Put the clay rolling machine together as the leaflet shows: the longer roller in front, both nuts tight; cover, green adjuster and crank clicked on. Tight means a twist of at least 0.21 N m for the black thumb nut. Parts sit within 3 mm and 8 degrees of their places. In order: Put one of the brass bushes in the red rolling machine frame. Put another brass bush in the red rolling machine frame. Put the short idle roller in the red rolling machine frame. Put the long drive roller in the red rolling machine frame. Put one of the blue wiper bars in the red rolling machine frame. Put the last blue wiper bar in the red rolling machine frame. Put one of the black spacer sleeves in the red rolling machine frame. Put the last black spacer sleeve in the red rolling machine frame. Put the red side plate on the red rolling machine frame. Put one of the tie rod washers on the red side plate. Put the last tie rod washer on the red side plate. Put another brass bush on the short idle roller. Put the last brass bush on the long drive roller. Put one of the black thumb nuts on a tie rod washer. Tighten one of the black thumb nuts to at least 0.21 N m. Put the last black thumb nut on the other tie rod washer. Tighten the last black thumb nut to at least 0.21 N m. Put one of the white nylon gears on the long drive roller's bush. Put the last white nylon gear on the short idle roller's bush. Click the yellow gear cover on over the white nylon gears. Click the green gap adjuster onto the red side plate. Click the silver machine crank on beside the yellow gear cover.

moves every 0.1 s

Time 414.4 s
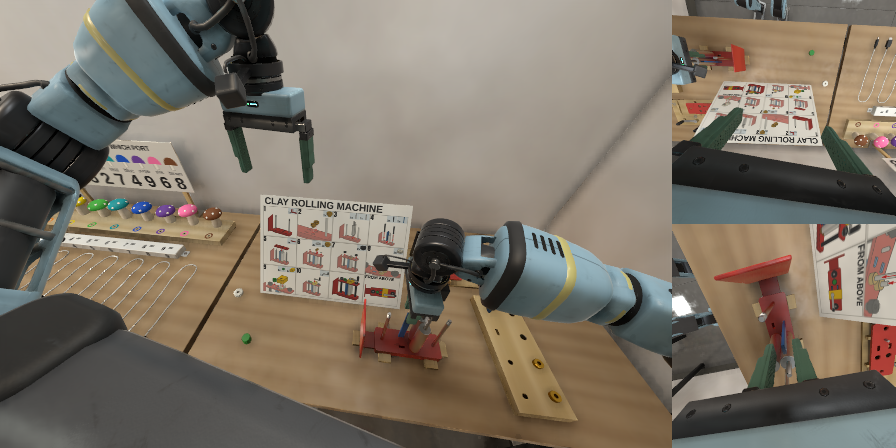C541 R541622312501600499513501599030e605562271 L473550339501600500405500532110e407530319

R515463503500489500500
R531466508500477500500
R545476511500469500500
R552486513500464501500
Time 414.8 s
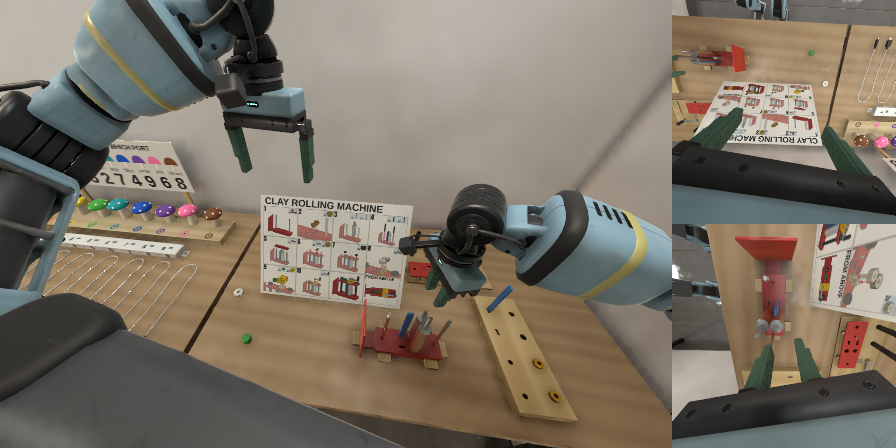C541 R554608315501600499482501598030e612554266 L473550339501600500405501532110e407530319

R553494513500462501500
R554500514501461500500
R554505515501461500500
R554509514501461500500
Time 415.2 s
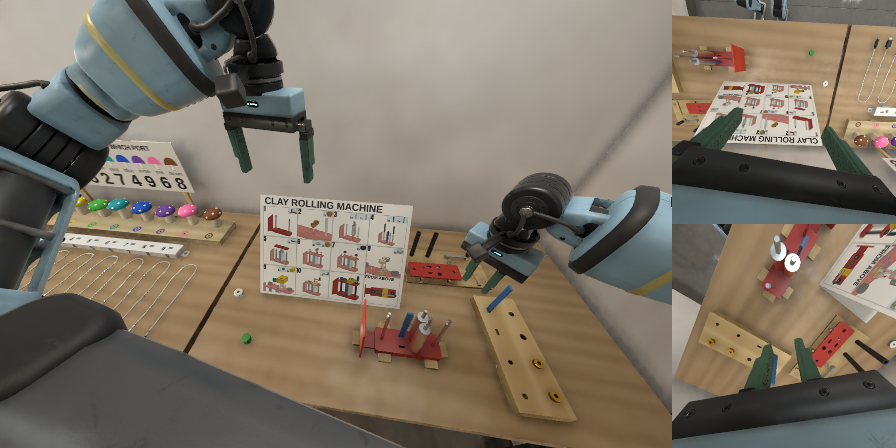C541 R577607321500600500431500572030e621554257 L473550339501600500405501532110e407530319

R553512513501462499500
R549515512501464499500
R544516511500468499500
R532515509500476500500
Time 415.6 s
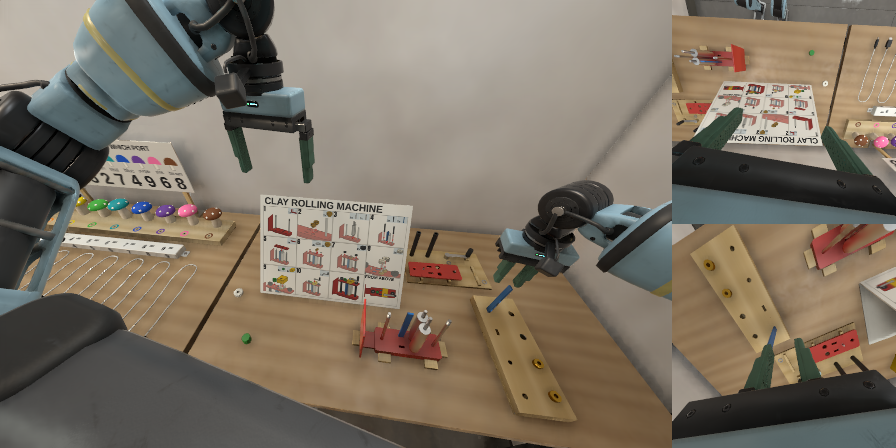C541 R599613326500600500404500527030e623556253 L473550339501600500405500532110e407530319

R520514506501484500500
R511511503501492499500
R505507501500497499500
R501504500
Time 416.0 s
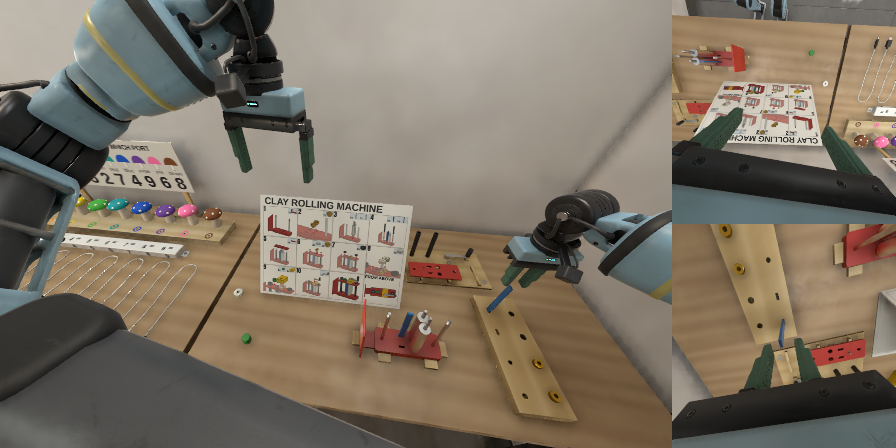C541 R605618328500600500401500511030e623558253 L473550339501600500405500532110e407530319

hold
hold
hold
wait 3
R500509501500499500500
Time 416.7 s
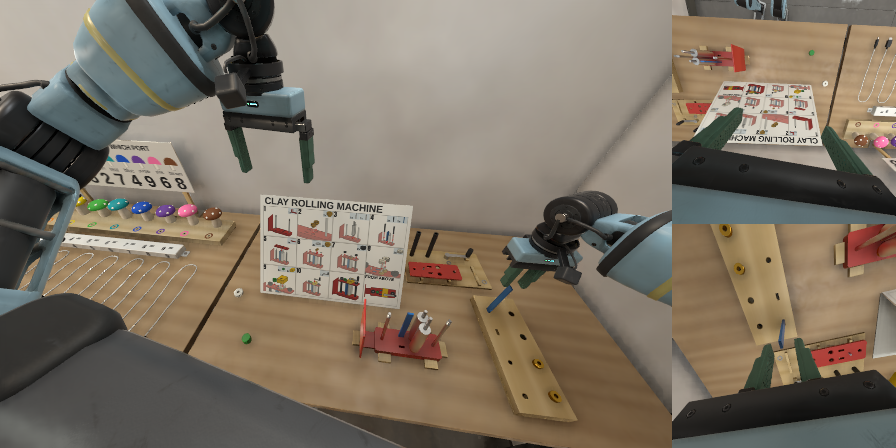C541 R605619328500600500401500511030e623558253 L473550339501600500405500532110e407530319

R500517501
R500520500
R501517501501500500500
R500510500
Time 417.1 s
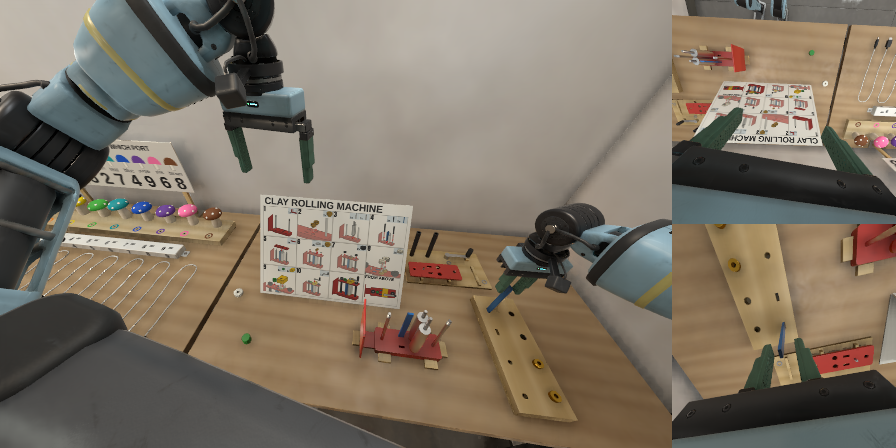C541 R606626328500600500401500510030e623561254 L473550339501600500405500532110e407530319

hold
hold
hold
R500500500500500500470
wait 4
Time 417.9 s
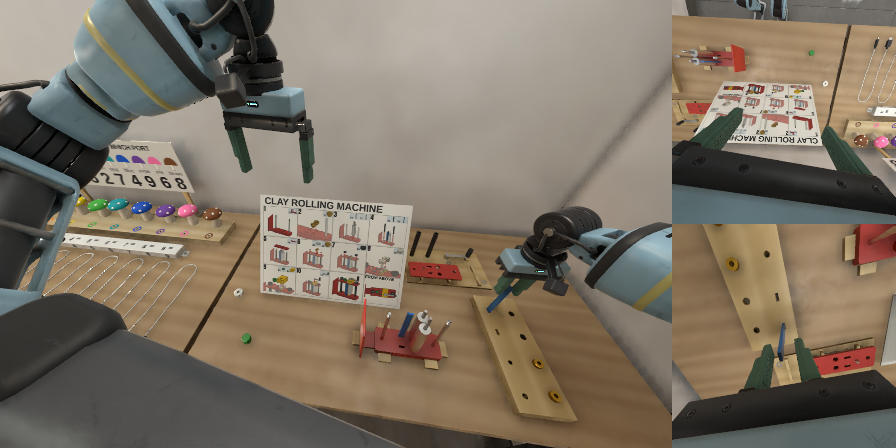C541 R605627328500600500401500510030e623562254 L473550339501600500405500532110e407530319

hold
hold
hold
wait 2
R500499500
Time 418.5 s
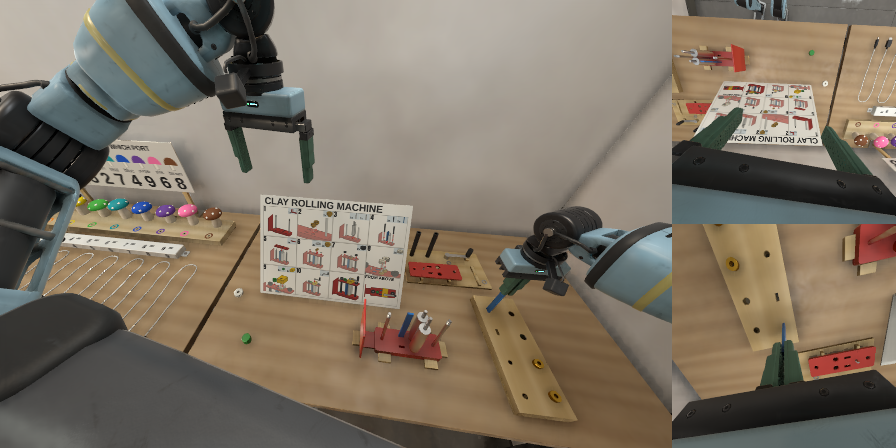C541 R605627328500600500401500510004e623562253 L473550339501600500405500532110e407530319

R500491500
R500481500e502488500
R497474501500502500500
R491472501500506500500
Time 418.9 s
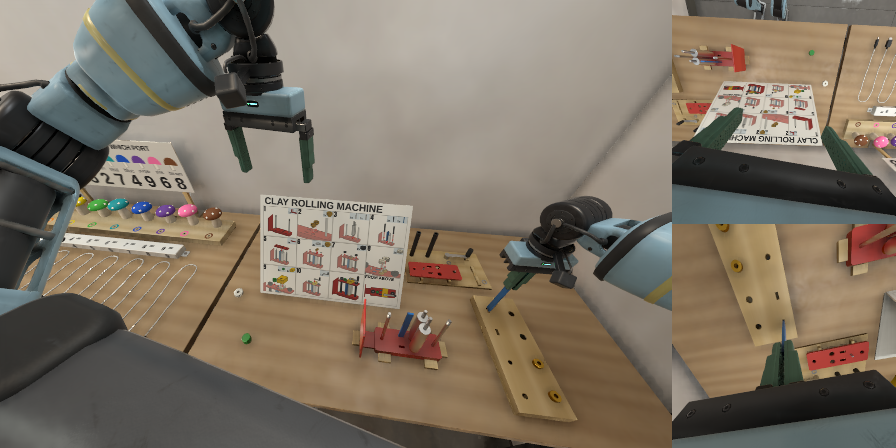C541 R605620328500600501401500511004e623558254 L473550339501600500405500532110e407530319

R477470502499513500500
R464468503499520500500
R455467503499526500500
R451468500499530500500
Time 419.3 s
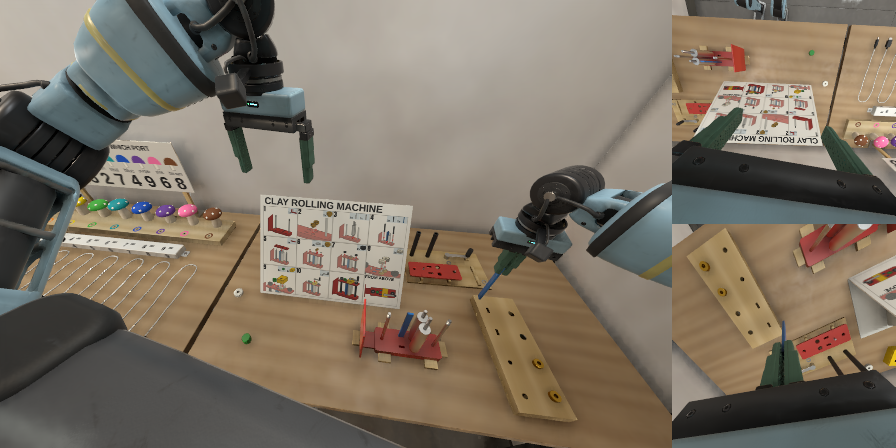C541 R591606330500600500408500539004e620552258 L473550339500600500405500532110e407530319

R450470495499532500500
R449471491500534500500
R449474486500535500500
R450476481499535500500
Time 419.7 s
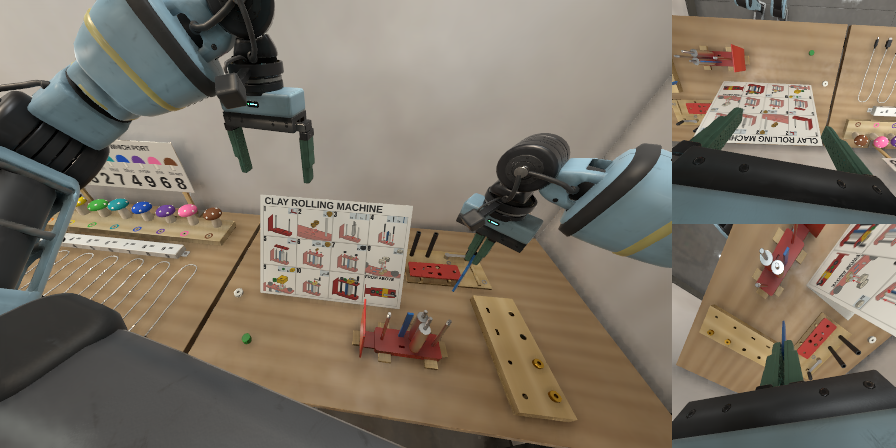C541 R568593326501600500439501579004e614547265 L473550339500600500405500532110e407530319

R451480476499535500500e487485510
R452484471500536500500
R455493467500535500500
R460503466499533500500
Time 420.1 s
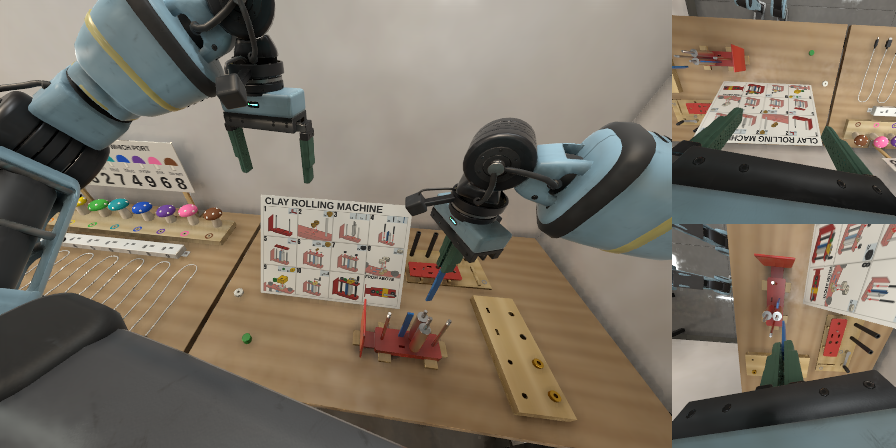C541 R547587314502600500488501599004e608541269 L473550339501600500405500532110e407530319

R472518474499524500500
R484532485500514501500
R493540494500506501500
R499541499
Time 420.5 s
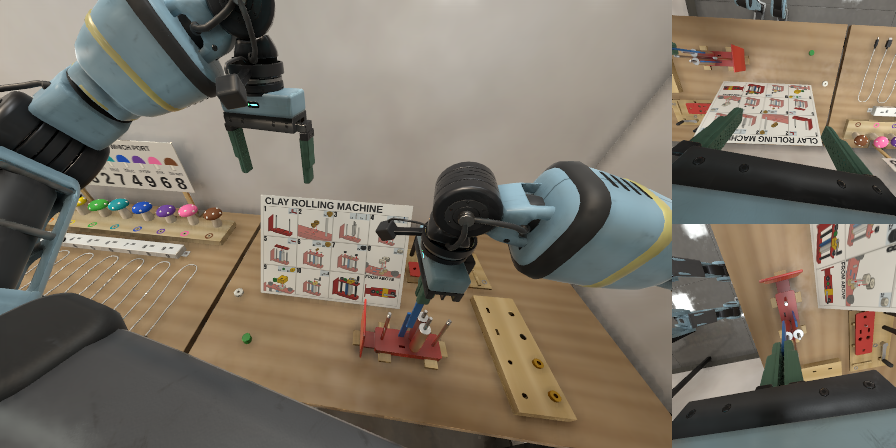C541 R539599306502600499513501599004e606547271 L473550339501600500405500532110e407530319

R500541500
R500540500
R500535500
R500526501
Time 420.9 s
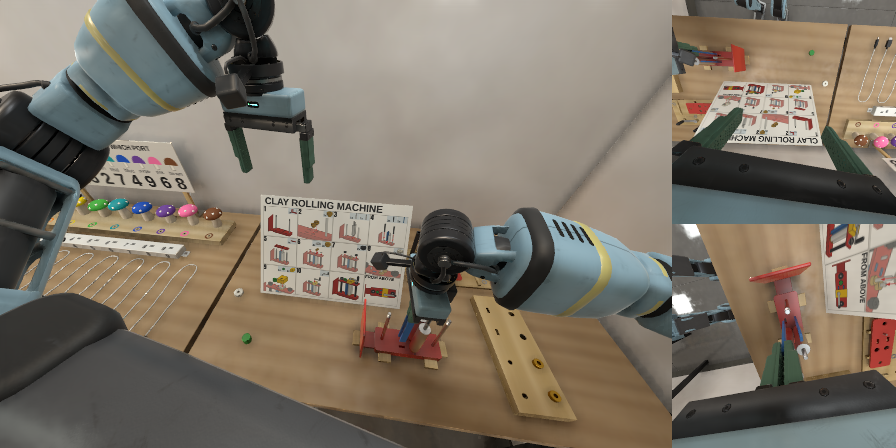C541 R538616305502600498513501599004e606557271 L473550339501600500405500532110e407530319

R500518501
R501511500
R501505500
R500501500
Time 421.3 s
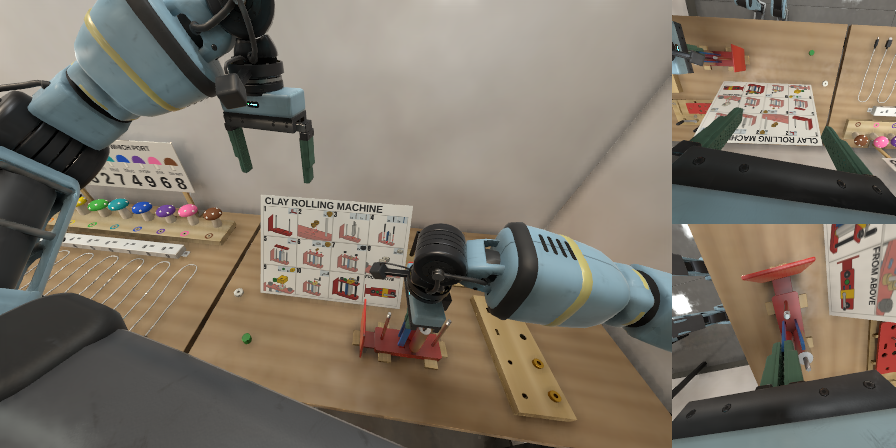C541 R539621306502600499512501599004e606560271 L473550339501600500405500532110e407530319

hold
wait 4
R501500500
R502501500500501500500
R503502500
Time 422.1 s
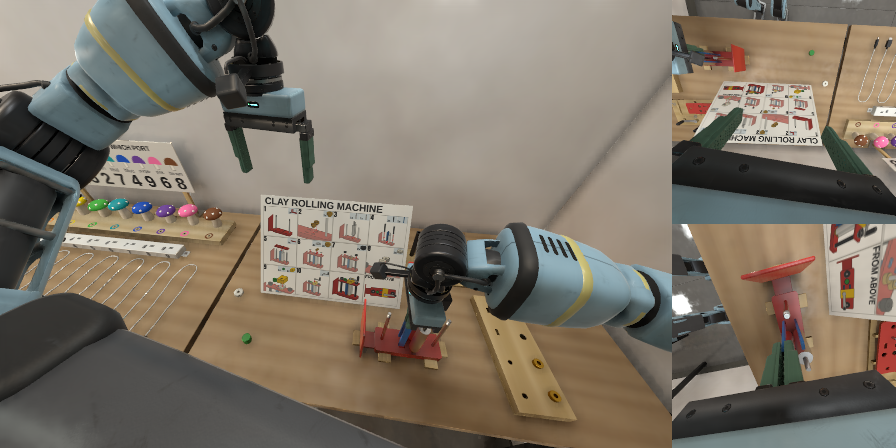C541 R539622306502600499513501599004e606560271 L473550339501600500405500532110e407530319

R503502500
R502503500
R501504500
R500504500
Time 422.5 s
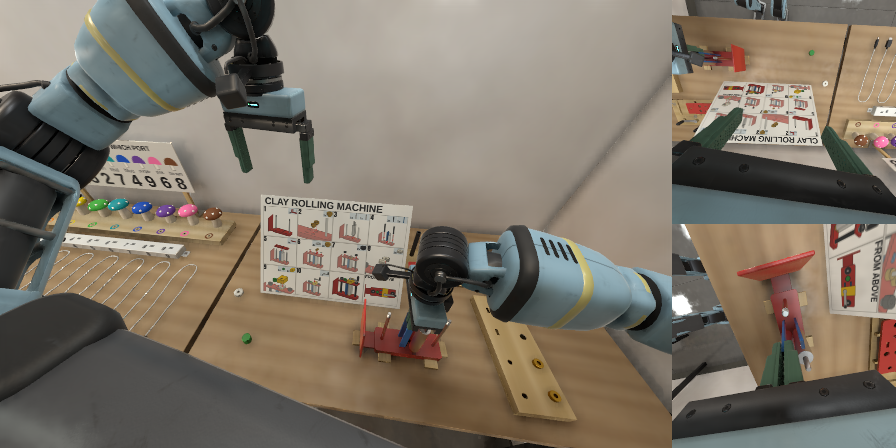C541 R540623306502600499513501599004e607561270 L473550339501600500405500532110e407530319

R500505500
R500506500
R500505500
R500505500e500499500
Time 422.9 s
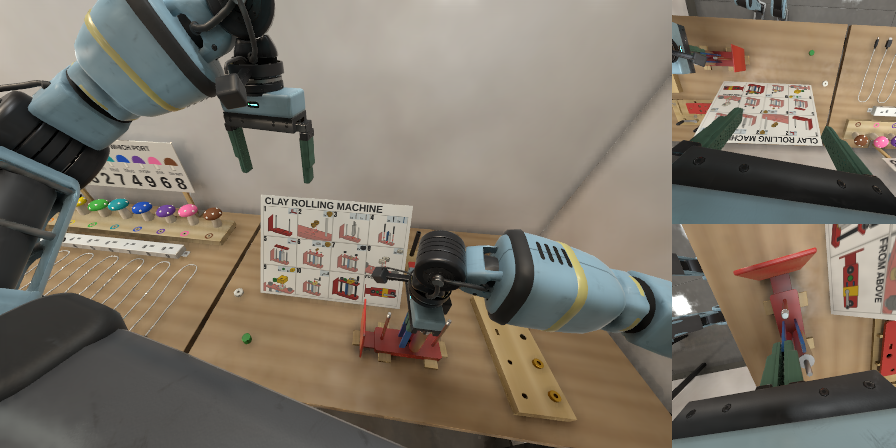C541 R540625306502600499513501599004e606562270 L473550339501600500405500532110e407530319

R500505500
R500505500
R500506500
R500504500
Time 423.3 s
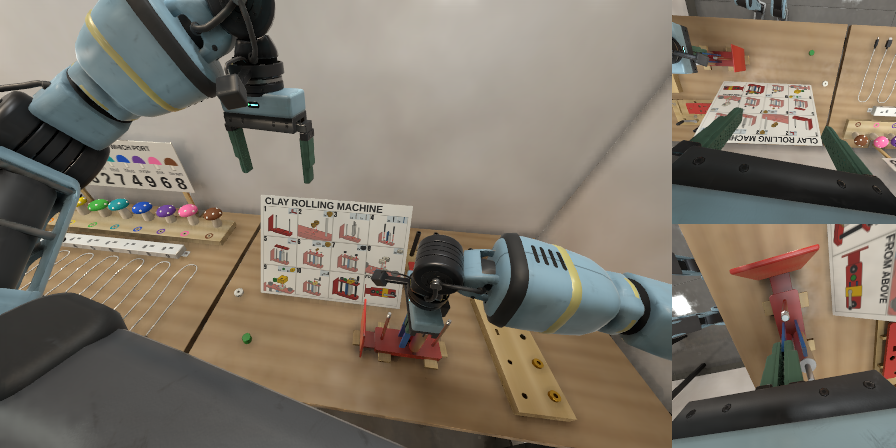C541 R540627306502600499513501599004e606562270 L473550339501600500405500532110e407530319

R500503500
hold
hold
R500500500
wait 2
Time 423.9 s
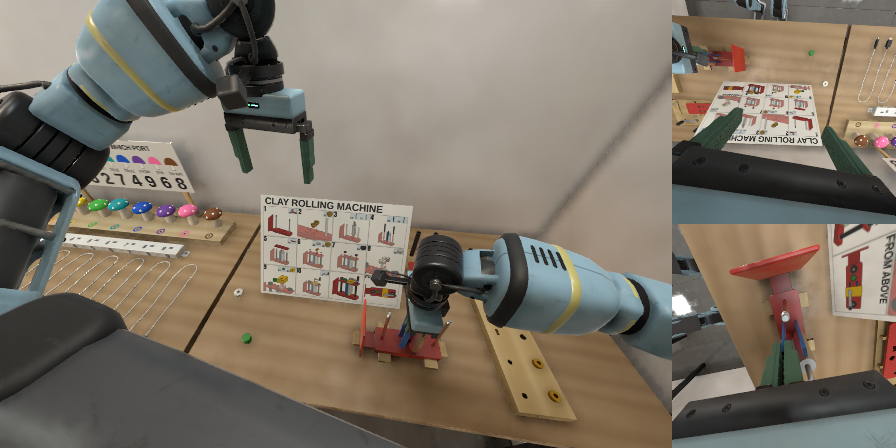C541 R540627306502600499513501599004e606562270 L473550339501600500405500532110e407530319

hold
R500500500500500500510
hold
hold
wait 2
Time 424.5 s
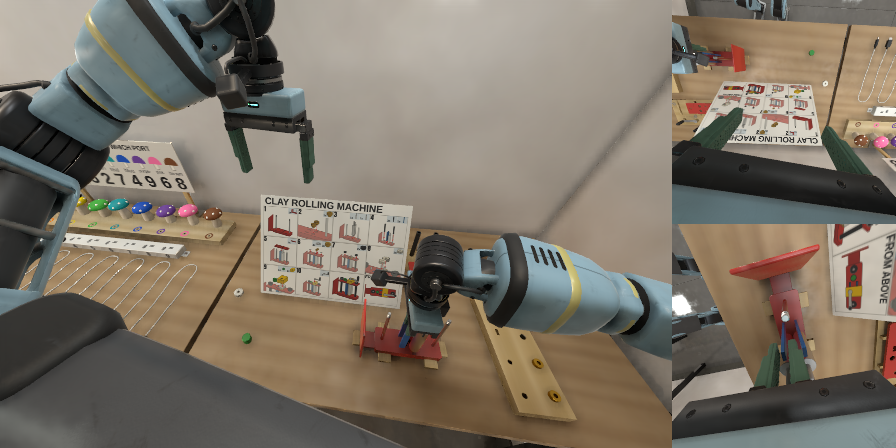C541 R540627306502600499513501599014e606562270 L473550339501600500405500532110e407530319

hold
hold
hold
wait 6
R500502500
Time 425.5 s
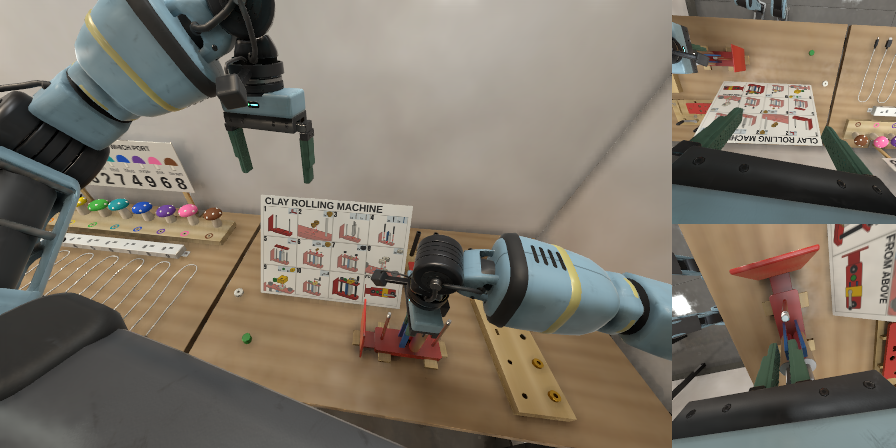C541 R540627306502600499513501599014e606562270 L473550339501600500405500532110e407530319

R500503499
hold
R500500498501500501500
hold
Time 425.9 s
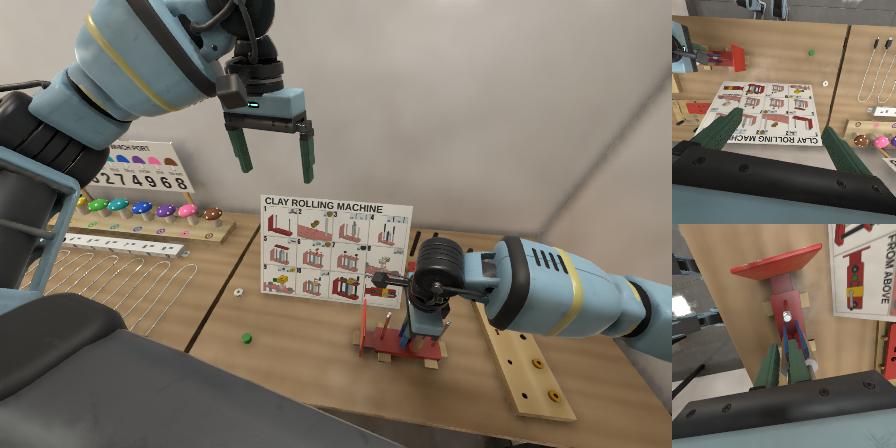C541 R540628305501600500513500599014e607563270 L473550339501600500405500532110e407530319

R500500499500500500500
R500500501
R500500502
R500500502
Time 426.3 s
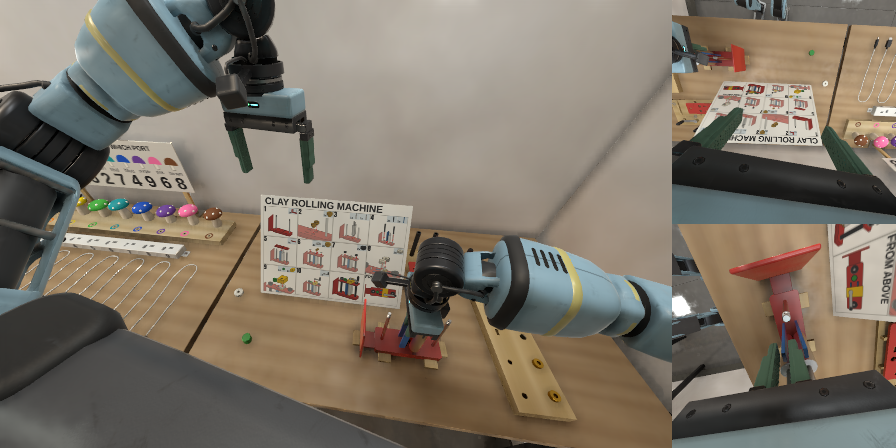C541 R540628306501600499513501599014e607563270 L473550339501600500405500532110e407530319

hold
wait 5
R500500500500500500503
hold
R500495500
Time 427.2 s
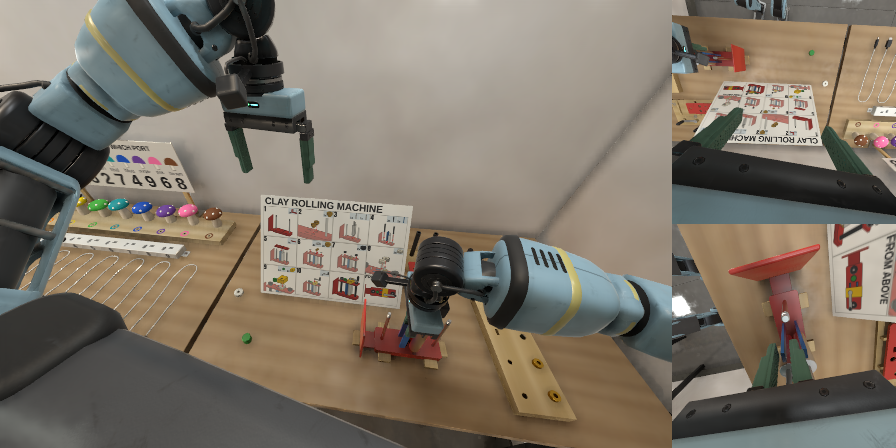C541 R540628306501600499513501599017e606563270 L473550339501600500405500532110e407530319

R500487500
R501477500
R501467501
R505463504
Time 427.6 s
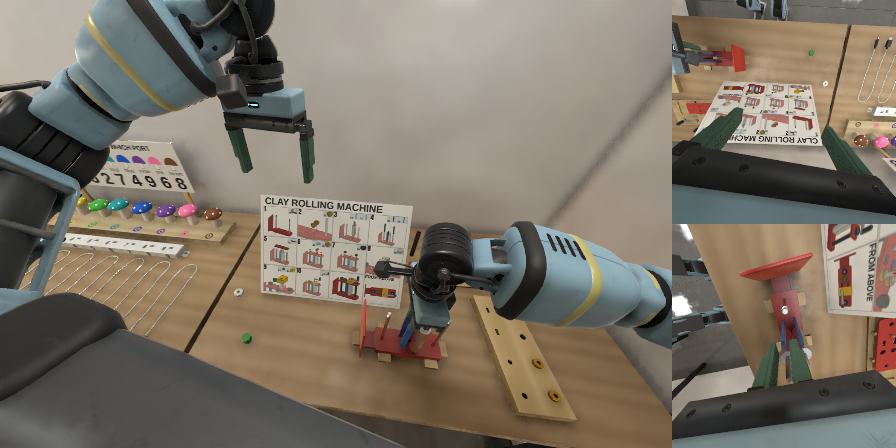C541 R540618306501600499513500599017e607558270 L473550339501600500405500532110e407530319

R512465510
R520478517
R526496523500500501500
R526510523
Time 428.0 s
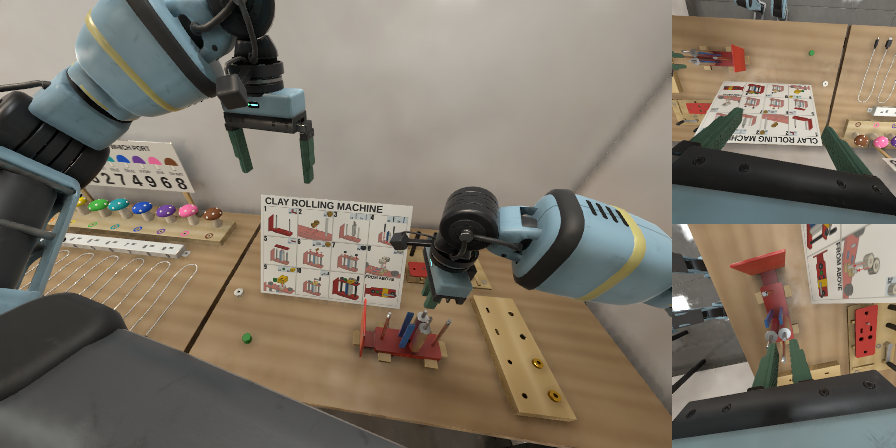C541 R548609313500600499513500599017e610553268 L473550339501600500405500532110e407530319

R520515517
R513513511
R507510506
R503506503
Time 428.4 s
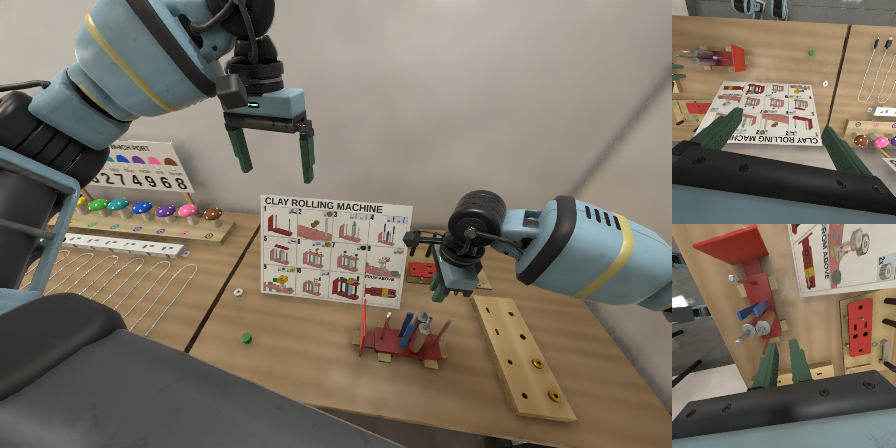C541 R555615318500600499513501599017e611556267 L473550339501600500405500532110e407530319

R501502501
hold
hold
B503498503
B511492510
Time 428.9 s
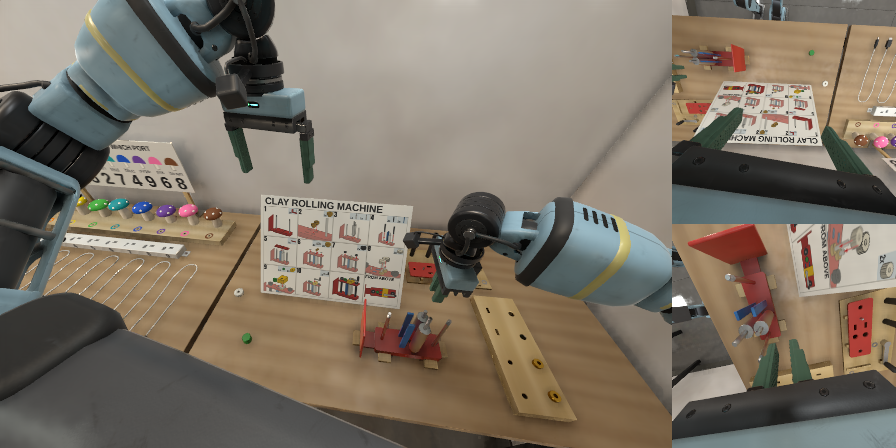C541 R555615319500600500513500599017e612556267 L474550339501600500405501532110e407530320

B521484520
R503502502 B531478529
B538474535
B541472538
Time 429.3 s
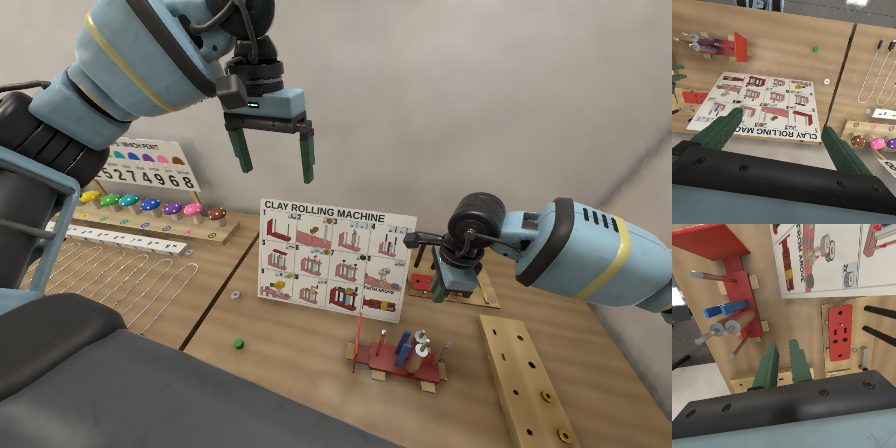C541 R555615319500600500513500599017e611556267 L473550339501600500405500532110e407530319

B540472538
B534476532
B525482524
B515489514
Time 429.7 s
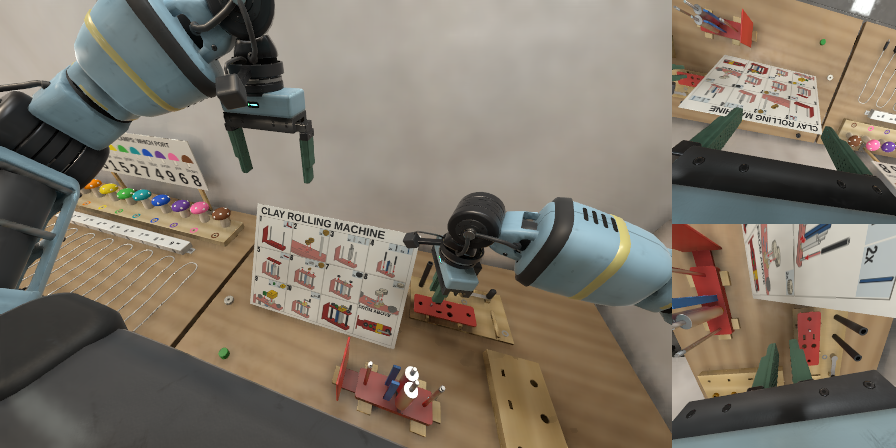C542 R554615318500600499513501599017e610556266 L473550339500600500405500532110e406530318

hold
hold
hold
hold
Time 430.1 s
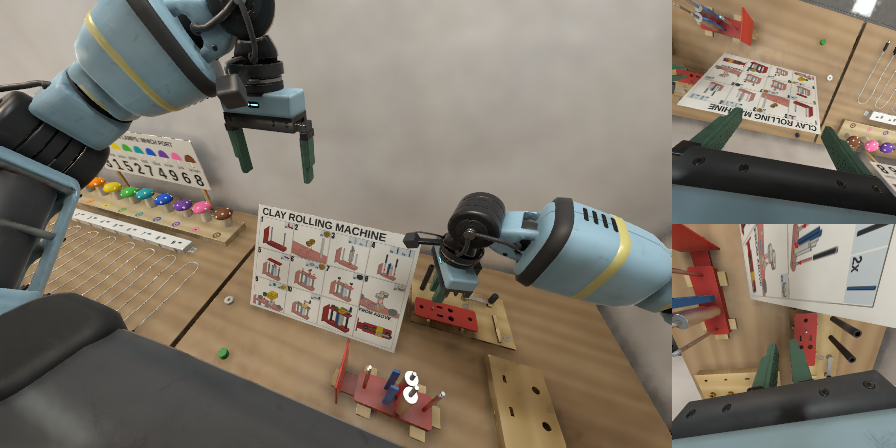C541 R555615319500600500513500599017e612556267 L474550339501600500405501532110e408530320

hold
hold
hold
hold
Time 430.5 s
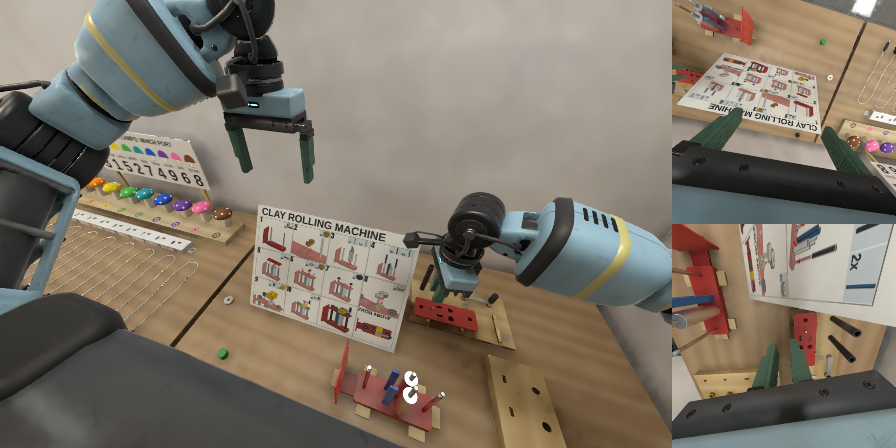C541 R555615319500600500513500599017e611556267 L473550339501600500405500532110e407530319

R500491500
R501483500500499500515
R505482502500495500500
R511486504500490500500
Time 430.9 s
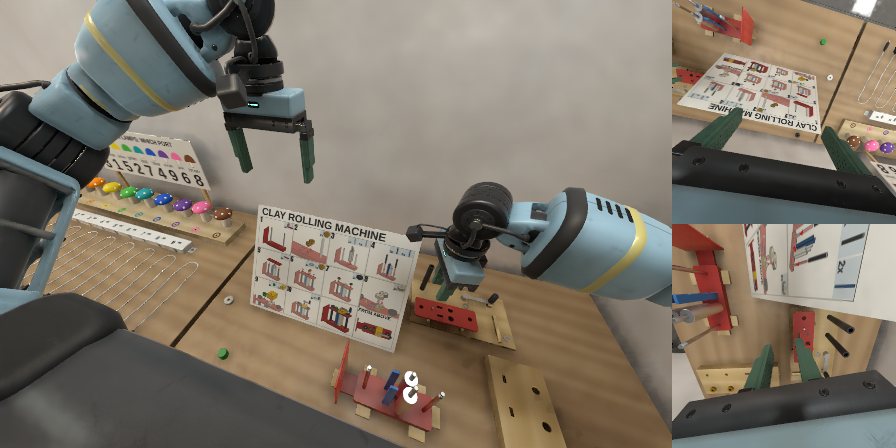C541 R556610319500600500510500600032e612553267 L473550339501600500405500532110e407530319

R520494510500480500500
R527502515500471500500
R527509520500465500500
R524514525501461500500
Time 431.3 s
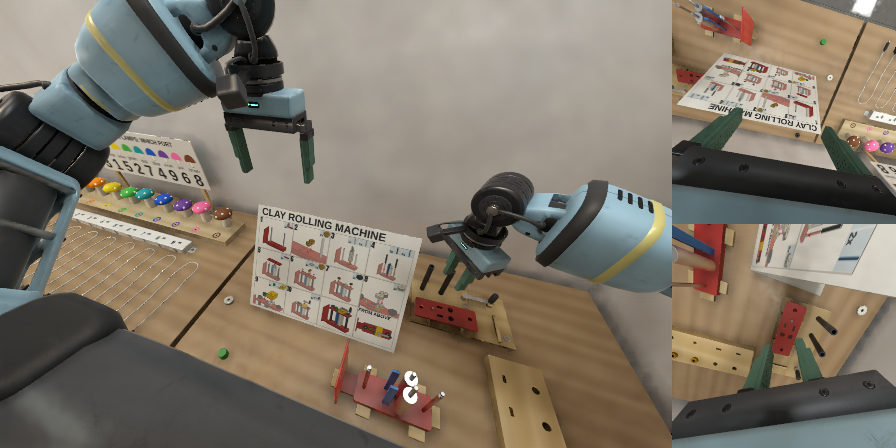C541 R566609325500600500470500595032e614553265 L473550339501600500405500532110e407530319

R515517529501459500500
R508517531501459500500
R499518532501461499500
R493519533501464499500
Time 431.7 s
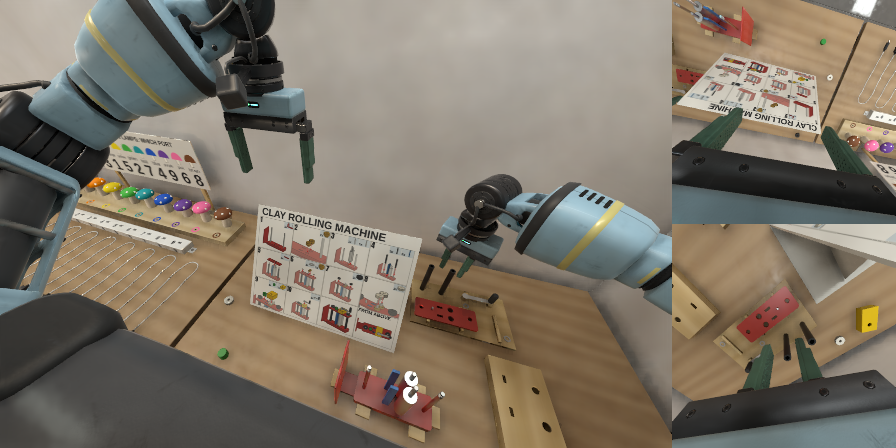C541 R570617339500600500421500561032e606557271 L473550339500600500405500532110e407530319

R490517528501472500500
R491514520501480500500
R493510512501487499500
R496507507500493499500
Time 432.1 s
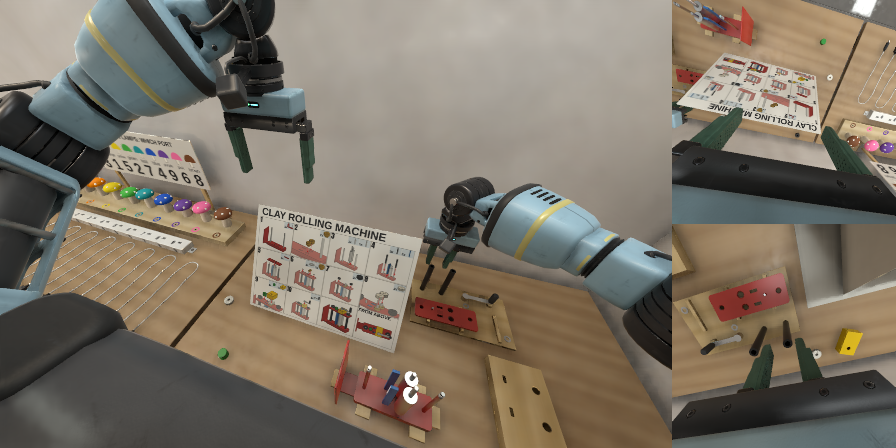C541 R567623348500600500405500532032e596560277 L473550339501600500405500532110e407530319

R498504503500498500500
hold
hold
hold
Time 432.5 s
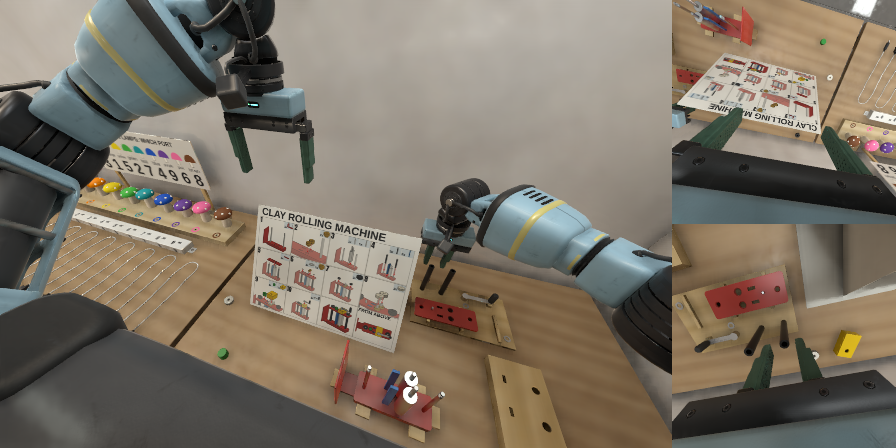C541 R566624349500600500405500530032e595560278 L473550339501600500405500532110e407530319

hold
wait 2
R501510501
R501521501
R500525500
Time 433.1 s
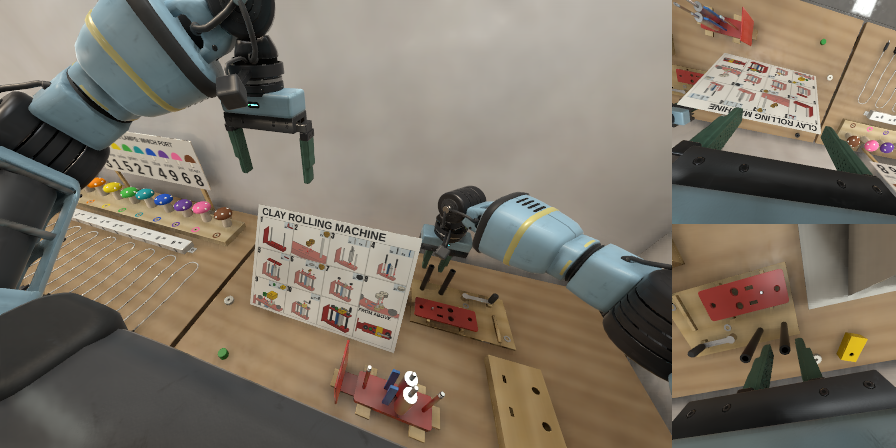C541 R567630349500600500405500530032e594562278 L473550339501600500405500532110e407530319

R500519500
R500512500
hold
hold
hold
